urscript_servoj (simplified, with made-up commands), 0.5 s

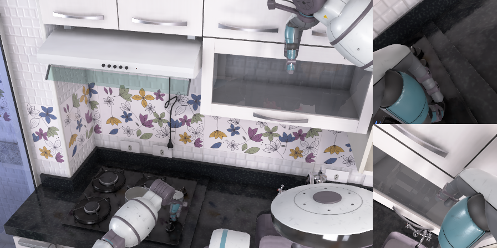R joints 161 13 -80 70 -77 109 -119, 501 85 873, 0 0 -100, 100 0 0, 119, tips 21 -14 152, 30 130 154, 6 130 155. L joints 16 63 -2 115 52 -66 21, 604 469 59, 0 0 -100, -100 6 1, 7, tips 20 -43 152, 30 -66 152, 6 -75 154. Torso joints 529. Camera -618 159 1265, 85 18 -50, 22 -98 1
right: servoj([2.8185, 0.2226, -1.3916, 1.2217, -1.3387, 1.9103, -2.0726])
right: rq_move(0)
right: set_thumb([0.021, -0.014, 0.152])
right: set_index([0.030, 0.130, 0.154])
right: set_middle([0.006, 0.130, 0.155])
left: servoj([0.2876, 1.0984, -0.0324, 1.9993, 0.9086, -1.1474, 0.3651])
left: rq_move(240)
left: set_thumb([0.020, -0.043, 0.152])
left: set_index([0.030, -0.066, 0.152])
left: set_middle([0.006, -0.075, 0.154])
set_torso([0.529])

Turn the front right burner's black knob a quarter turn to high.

left: servoj([0.3491, 1.0071, -0.0737, 2.0590, 0.6143, -1.3757, 0.7562])
left: rq_move(255)
left: set_thumb([0.024, -0.061, 0.146])
left: set_index([0.029, -0.060, 0.150])
left: set_middle([0.007, -0.067, 0.151])
